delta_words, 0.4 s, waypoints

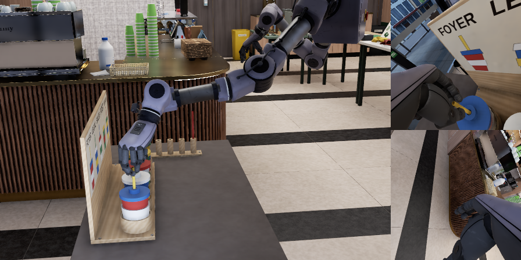R 272 335 2181, 23 95 21, -86 10 49, 96, tips 15 -12 123, 26 105 124, 5 106 125, -16 106 122, -40 102 103. L -185 481 1178, 0 100 0, 57 0 82, 10, tips 15 -33 125, 22 -59 125, 5 -58 125, -11 -40 64, -27 -37 58. Base. Camera 670, -1 30 95, 100 2 0

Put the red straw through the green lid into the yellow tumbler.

R right 0 L up 1 near 1 open 12t500505500i501494500m500493500r500500502l500500502
